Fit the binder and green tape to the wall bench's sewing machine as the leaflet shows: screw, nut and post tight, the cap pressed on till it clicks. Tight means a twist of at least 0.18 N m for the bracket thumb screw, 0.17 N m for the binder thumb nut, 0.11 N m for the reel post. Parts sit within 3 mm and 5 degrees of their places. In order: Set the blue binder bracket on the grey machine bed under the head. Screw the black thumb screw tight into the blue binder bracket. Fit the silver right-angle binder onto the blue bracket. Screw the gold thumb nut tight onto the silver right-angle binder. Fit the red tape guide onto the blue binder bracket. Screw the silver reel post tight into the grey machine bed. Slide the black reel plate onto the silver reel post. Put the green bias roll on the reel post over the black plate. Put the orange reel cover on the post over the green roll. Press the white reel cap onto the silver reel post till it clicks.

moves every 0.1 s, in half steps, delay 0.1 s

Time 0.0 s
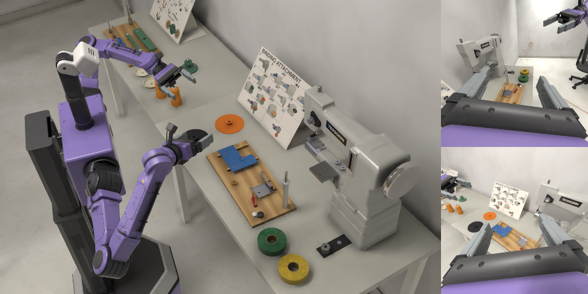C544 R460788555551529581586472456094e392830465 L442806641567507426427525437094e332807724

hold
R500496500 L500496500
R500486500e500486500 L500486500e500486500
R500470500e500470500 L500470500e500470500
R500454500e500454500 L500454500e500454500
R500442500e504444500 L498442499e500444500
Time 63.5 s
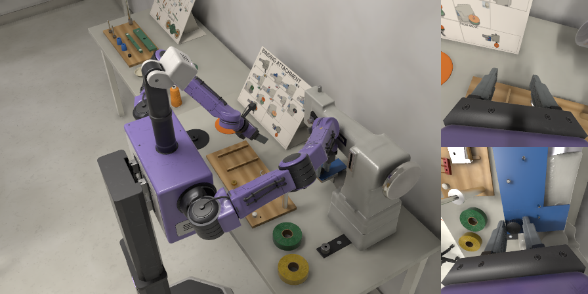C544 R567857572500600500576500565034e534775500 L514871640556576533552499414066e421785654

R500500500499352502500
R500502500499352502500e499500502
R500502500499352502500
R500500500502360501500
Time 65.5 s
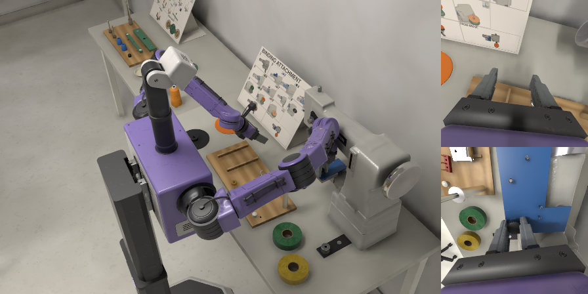C544 R567858572500600500585501552024e534775500 L514871639556576533552499414066e421785654

hold
hold
hold
hold
R502500501500452500510
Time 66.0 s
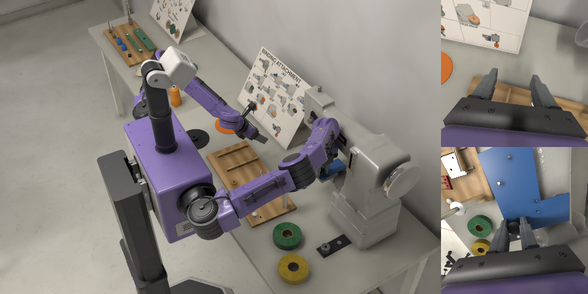C544 R567858572499600500592501538024e534775500 L514871639556576533552499414066e421785654

R502498501500406500500
R500500500500368500500
R500500500500356500500
R500500500500352500500
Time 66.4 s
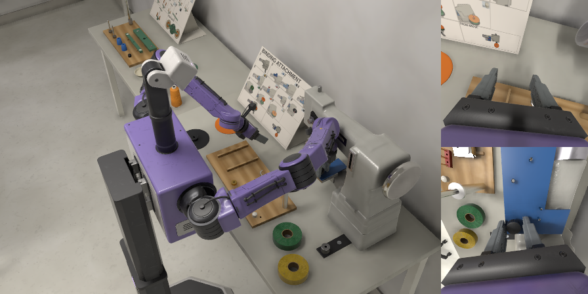C544 R567858572500600500570501572034e535776499 L514871640556576533552499414066e421785654

R500500500499352502500
R500500500499352502500
R500498500499360502500e497498505
R500498500500400500500
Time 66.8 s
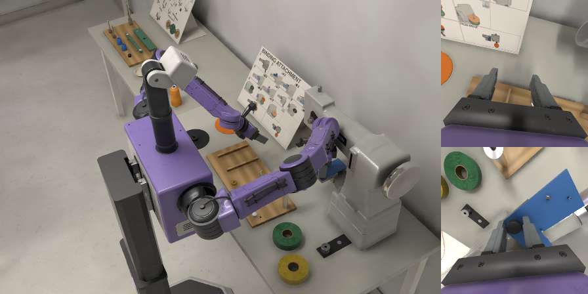C544 R567858572500600500492500600034e535776499 L514871640556576533552499414066e421785654

R500498500500446500500
hold
hold
hold
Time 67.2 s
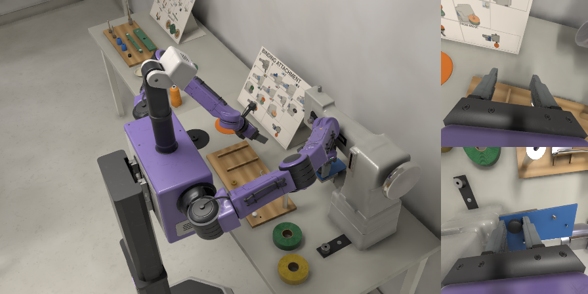C544 R567857572500600500450500587034e535776500 L514871640556576533552499414066e421785654

hold
R498500499500548500466
R500500500500594500500
R500500500500632500500
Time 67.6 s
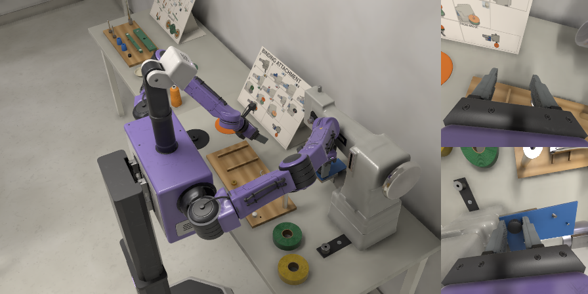C544 R567857572500600499461500592025e535776500 L514871640556576533552499414066e421785654

R501500498500644500500
R500500500498646499500
R500500500498648499500
R500500500498648499500
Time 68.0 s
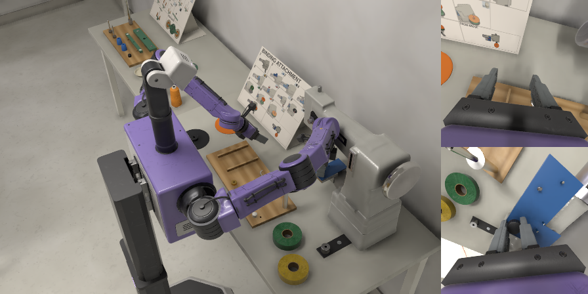C544 R567858572499600500540501592025e535776500 L514871639556576533552499414066e421785654

R502500501498640499500e493490506
R502500501500600500500
R502500501500554500500
hold
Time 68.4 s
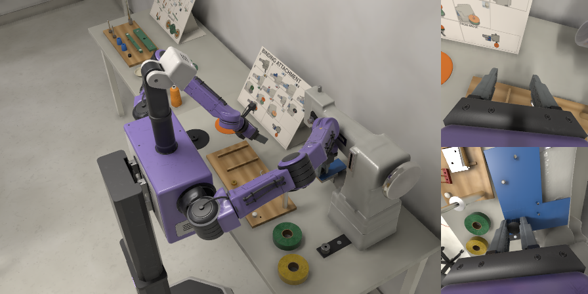C544 R567858572500600500590501543024e534775500 L514871639556576533552500414066e421785654

hold
hold
hold
R502500501500452500510
R502500501500406500500
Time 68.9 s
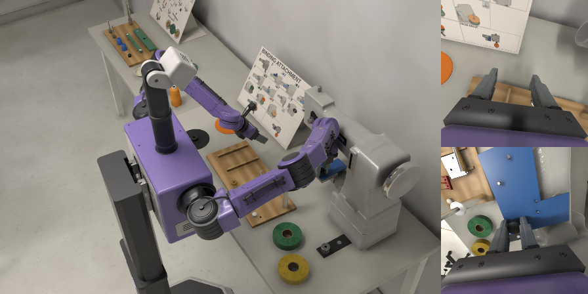C544 R567858572500600500592501538024e534775500 L514871639556576533552499414066e421785654

R502500501500368500500
R500502500500356500500
R500500500499352502500
R500502500499352502500
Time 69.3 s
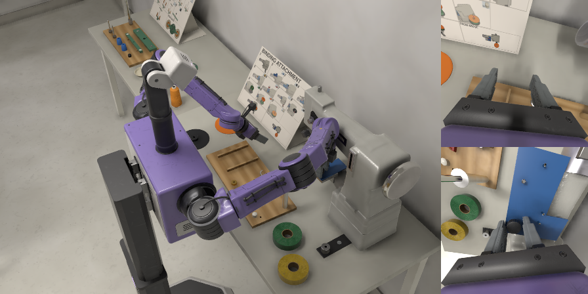C544 R567857572500600500553500585034e534775500 L514871640556576533552499414066e421785654

R500500500499352502500
R500500500500360500500
R498500499500400500500
R498500499500446500500
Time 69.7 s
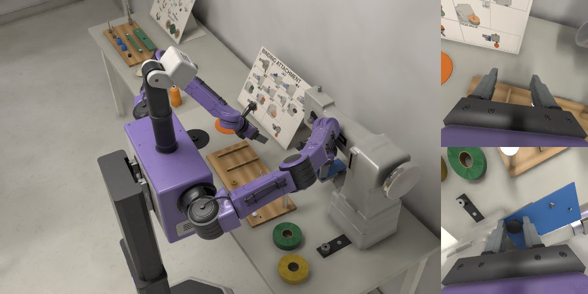C544 R567858572500600500472500596034e535776499 L514871640556576533552499414066e421785654

hold
hold
hold
hold
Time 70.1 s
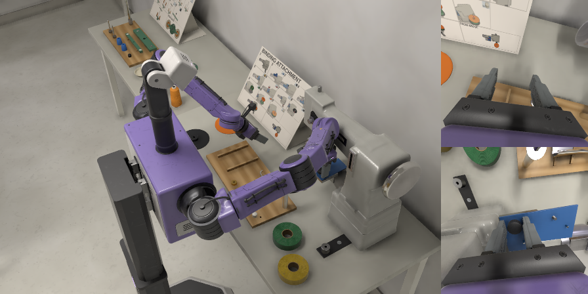C544 R567858572500600499450500587034e535777499 L514871640556576533552499414066e421785654

R500500500500548500466
R500500500500594500500
R500500500500632500500
R501500498500644500500e498492504
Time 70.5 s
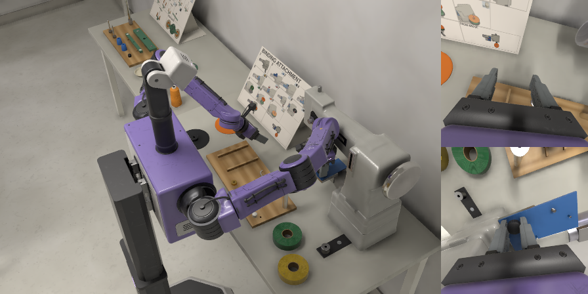C544 R567858572499600500479500598025e535777499 L514871640556576533552499414066e421785654

R501500498498646499500
R500500500498646499500
R502500501498646499500
R502500501498640499500
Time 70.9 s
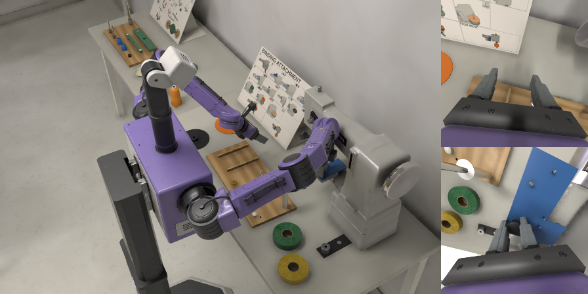C544 R567858572499600500558500581025e534776500 L514871639556576533552499414066e421784654

R502500501498602499500
hold
hold
hold
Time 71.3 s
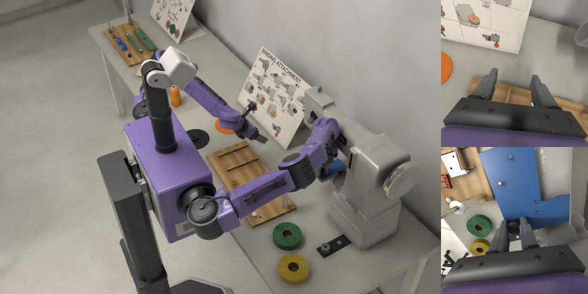C544 R567858572500600500592501539025e534775500 L514871639556576533552499414066e421785654

hold
hold
R502500501500500500500
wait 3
R502500501500452500510
R502500501500404500500
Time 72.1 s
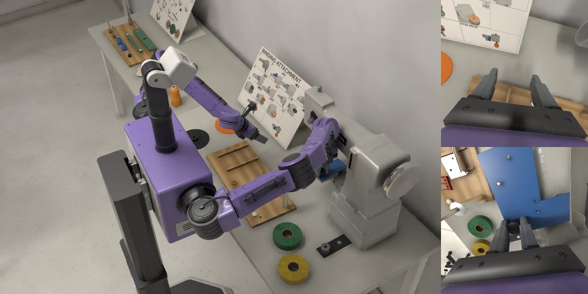C544 R567858572500600500592500538025e534775500 L514871640556576533552499414066e421785654

R500500500499366502500
R500500500500356500500
R502498501500352500500
R502500501499352502500
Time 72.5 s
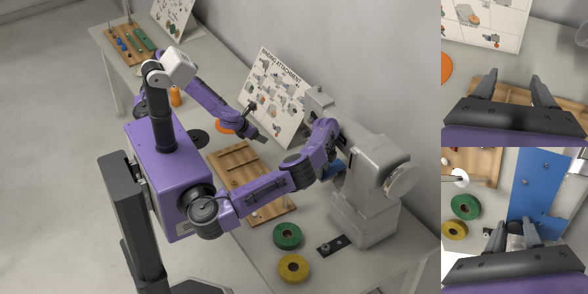C544 R567858572500600500553500585035e535776499 L514871639556576533552500414066e421784654

R500500500499352502500
R498500499499360502500
R498500499500400500500
R500500500500446500500
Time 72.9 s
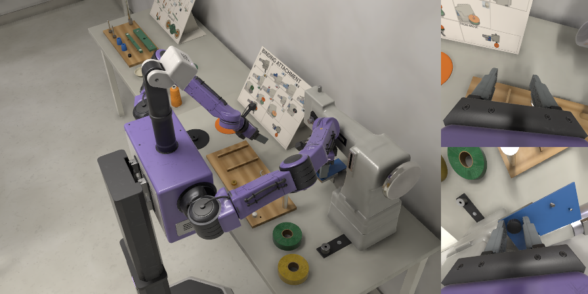C544 R567858572500600499472500596035e535777499 L514871640555576533552499414066e421785654

R500500500
hold
hold
hold
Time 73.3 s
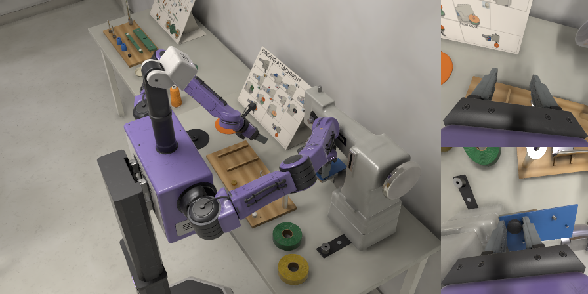C544 R567858572500600499450500586035e535777499 L514871640556576533552499414066e421784654

R500500500500548500466
R500500500500594500500
R500500500500632500500e497494501
R500500500500644500500
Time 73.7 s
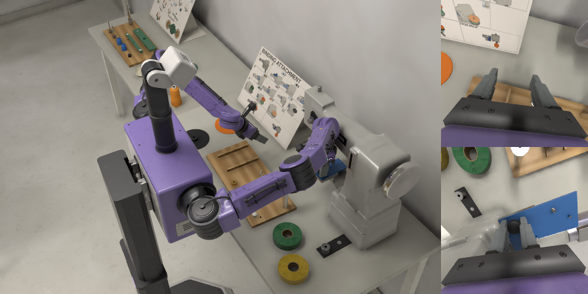C544 R567858572499600499478500598025e535777499 L514871640556576533552499414066e421784654

R500500500498646499500
R500500500498648499500
R500500500498648499500
R500500500500640500500
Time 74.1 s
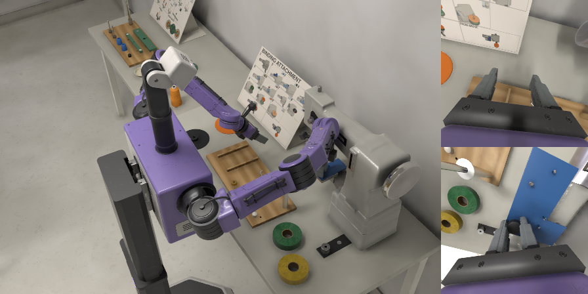C544 R567858572500600499558501581025e535776500 L514871639556576533552500414066e421785654

R502500501500600500500
R502500501500554500500
R502500501500520500500
hold
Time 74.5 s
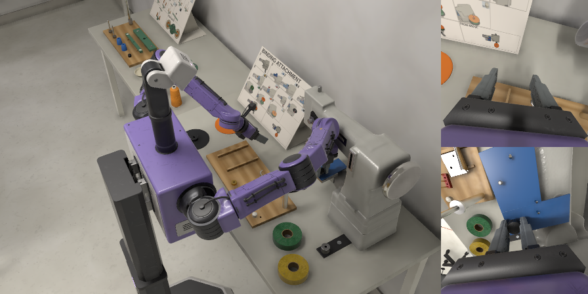C544 R567858572500600500592501539025e535776500 L514871639556576533552499414066e421785654

hold
hold
R502500501500452500510
R502500501500404500500
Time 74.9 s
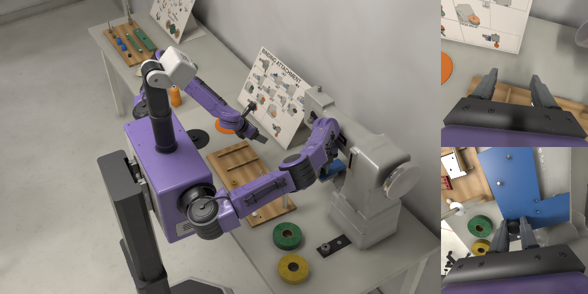C544 R567858572500600500592501539025e535776500 L514871639556576533552499414066e421785654

R502500501500366500500
R500500500500354500500
R500500500500352500500e498496504
R500500500499352502500
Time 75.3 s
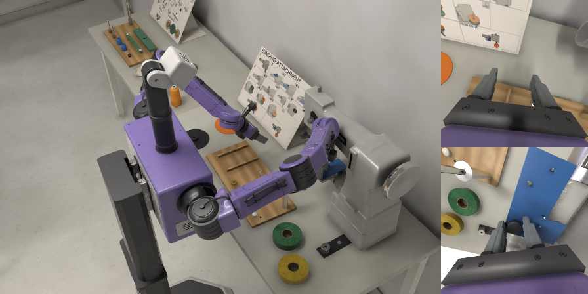C544 R567858572500600500543500590035e535776499 L514871640556576533552499414066e421785654

R500500500499352502500
R500500500499360502500
R500500500499400502500
R500498500500446500500
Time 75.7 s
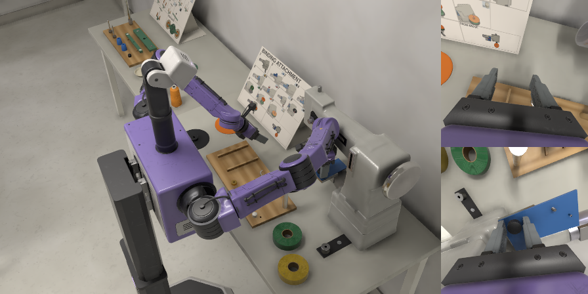C544 R567858572500600499463500593035e535776500 L514871640556576533552499414066e421784654

hold
hold
R500500500
hold
R500500500500526500465
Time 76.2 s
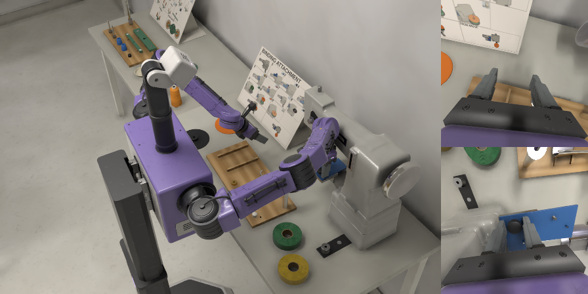C544 R567858572500600499450500586035e535776500 L514871640556576533552499414066e421784654

R500500500500570500500
R500500500500612500500
R501500498500638500500
R500500500500646500500
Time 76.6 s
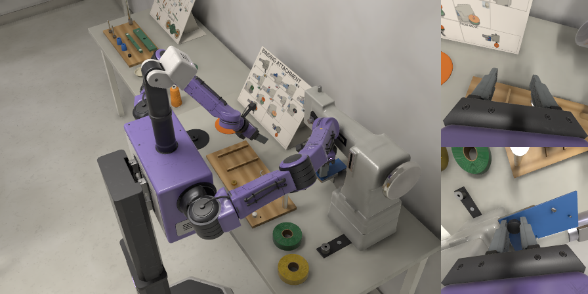C544 R567858572500600499478500598025e535776500 L514871640556576533552499414066e421784654

R500500500498648499500
R500500500498648499500
R500500500498648499500e496492505
R500500500500624500500
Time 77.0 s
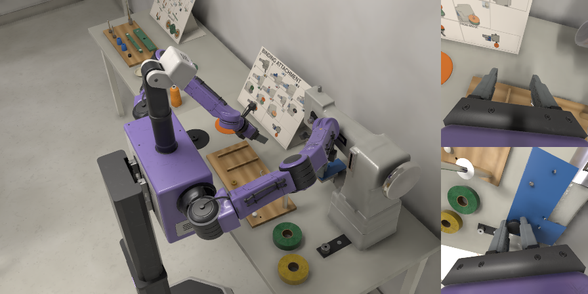C544 R567858572500600499558500581025e535776500 L514871639556576533552500414066e421784654

R501500503500576500500
R501500503500534500500
hold
hold
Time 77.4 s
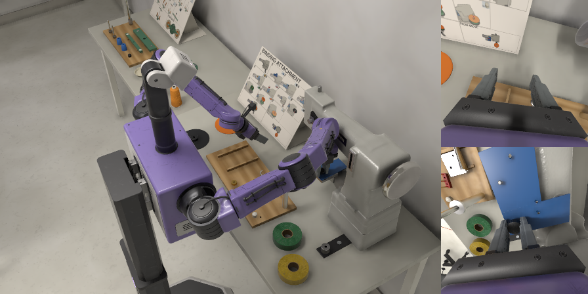C544 R567858572500600499592501539025e534775500 L514871639556576533552500414066e421785654

hold
R500500500500500500500
hold
hold
hold
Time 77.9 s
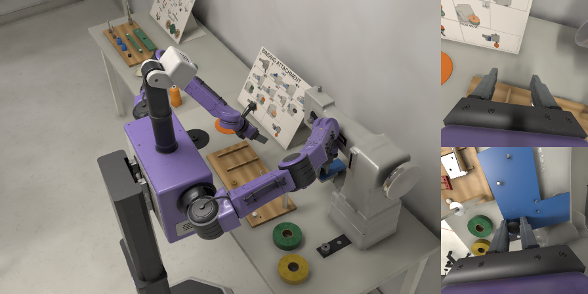C544 R567858572500600499592501538025e534775500 L514871640556576533552499414066e421784654

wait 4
R500500500500492500510
R502500501500452500500
R501500503500406500500
R502500501500372500500
R500500500501358503500
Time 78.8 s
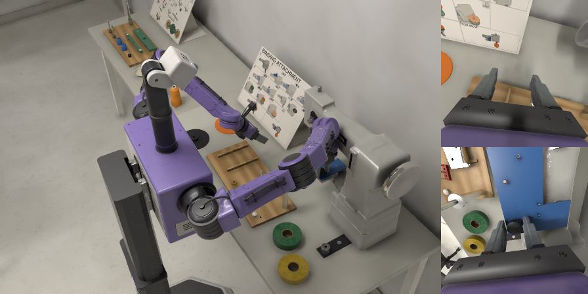C544 R567858572500600499582501557035e534776500 L514871640556576533552499414066e421785654

R500500500501354503500
R500500500499352502500
R500500500500352500500
R500500500500360500500
